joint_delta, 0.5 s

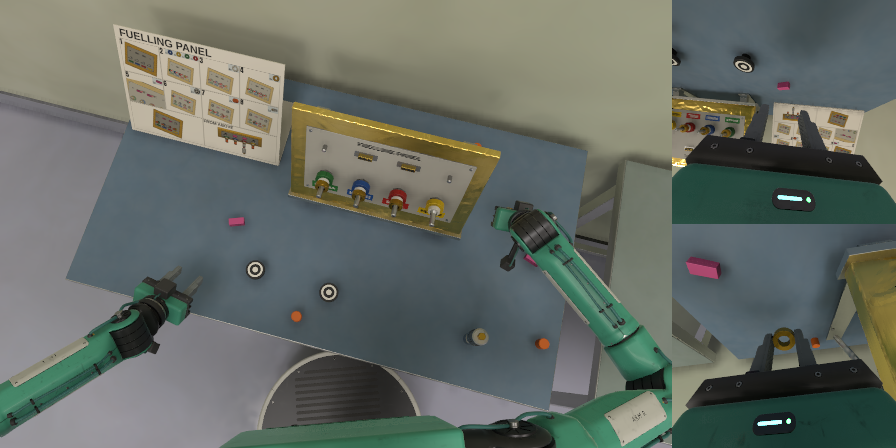R joints 13 61 -27 110 40 -72 51, 550 -447 123, 42 -12 -90, 28 96 0, 30. L joints 61 83 -101 131 17 -28 57, 455 313 161, 62 -35 -71, 50 87 1, 44. Torso joints 807. Base. Camera 239 -5 1324, 26 -2 -97, -8 -100 0

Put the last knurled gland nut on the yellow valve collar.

R351445476717104476708470 L500499500499501500499500 B500500500
